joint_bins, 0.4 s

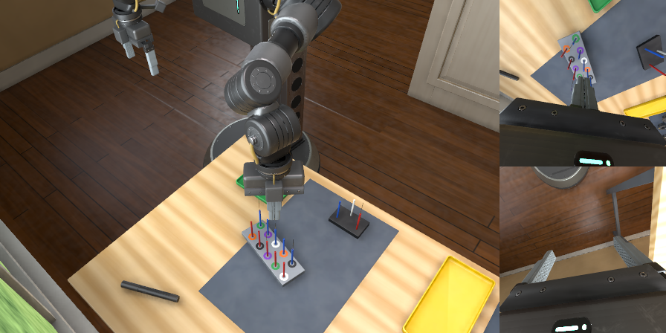R joints 135 -16 -121 77 -54 51 -172, 492 84 194, 0 0 -100, 0 100 0, 110. L joints -53 137 19 52 -64 42 143, 562 659 129, 8 9 -99, -73 68 0, 0. Torso joints 611. Camera 901 1006 812, -42 -52 -74, -73 68 -5

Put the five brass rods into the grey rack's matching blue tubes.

128 128 128 128 128 128 128 255 125 126 131 131 130 124 131 8 128
